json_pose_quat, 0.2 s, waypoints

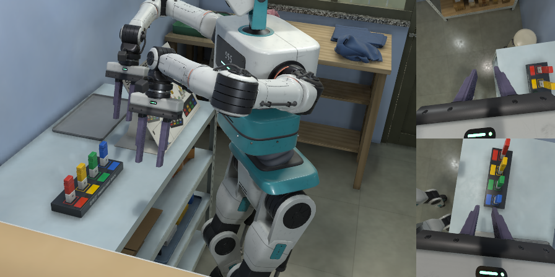R 418 -195 194, 21 27 -94, 79 -61 0, 33. L 427 167 251, 21 27 -94, 79 -62 0, 46. Base. Camera 708 1246 962, -33 -80 -50, -93 35 4
{"right": {"position": [0.418, -0.195, 0.194], "rotation": [0.076, -0.885, -0.432, -0.156], "gripper": 0.033}, "left": {"position": [0.427, 0.167, 0.251], "rotation": [0.075, -0.885, -0.431, -0.157], "gripper": 0.046}, "base": [0.000, 0.000, 0.000]}

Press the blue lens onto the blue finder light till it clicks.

{"done": true}
